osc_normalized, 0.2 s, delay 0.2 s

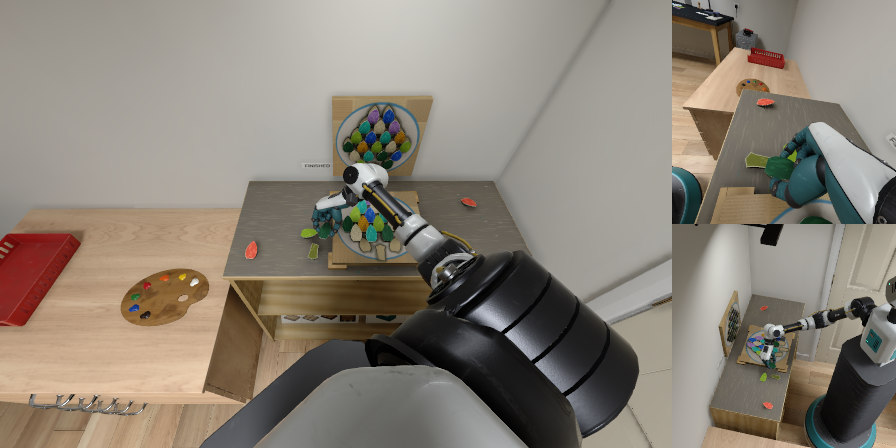R 449 -344 80, -18 32 -93, 88 47 0, 17, tips 15 24 124, 15 68 125, 7 44 68, -10 42 60, -21 40 55. Base. Head -40 52. Camera 49 -54 746, 47 -39 -79, -64 -77 0

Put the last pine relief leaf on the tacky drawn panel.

[-0.214, -0.220, -0.001, 0.000, -0.001, 0.054, 0.96, 0.000, 0.000, 0.000, -0.002, -0.010, 0.000, 0.000, 0.000, 0.000, 0.000, 0.000, 0.000, 0.000, 0.000, 0.000, 0.000, 0.000, 0.000, 0.000, 0.000]
